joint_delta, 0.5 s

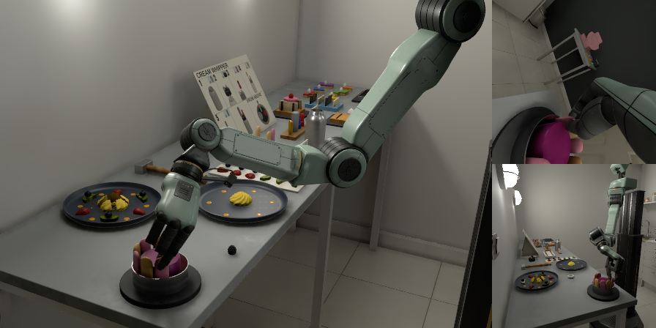R joints -39 30 81 37 -79 -82, 524 520 93, 33 27 -91, -46 88 10, 0, tips 20 42 149, 22 66 150, 8 53 78, -13 50 70. Torso joints 731. Base. Camera 35 1364 672, 33 -87 -36, -93 -37 3

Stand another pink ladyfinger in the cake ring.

R500500497500502498500t500498500i500502501m500499500r500500501 B500500500
